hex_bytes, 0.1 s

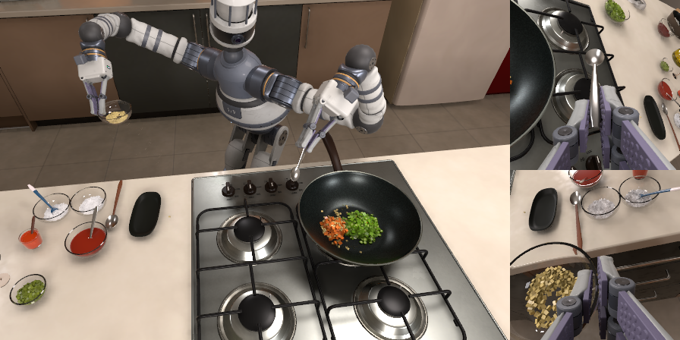R -460 571 867, 12 68 -72, -98 17 0, 4. L 119 503 623, -54 59 -60, -81 -56 18, 9. Camera 729, 0 69 73, 100 0 0

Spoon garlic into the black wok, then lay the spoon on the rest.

8017FE8018018007FFFFD7A98FC8A08967EA84BFF6
